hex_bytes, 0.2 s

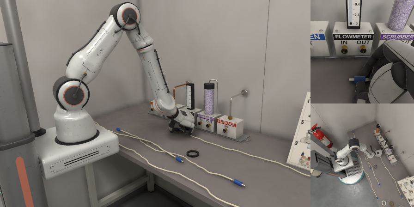R 101 551 1294, -16 87 46, 94 0 33, 4, tips 25 48 155, 25 84 156, 9 61 105, -14 57 94, -31 56 84. Base. Camera 549, -2 29 96, 100 5 0

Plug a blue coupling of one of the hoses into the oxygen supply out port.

800800800800800800FEE80F80D7E58127E17E78028097EE800800800800800800800800800
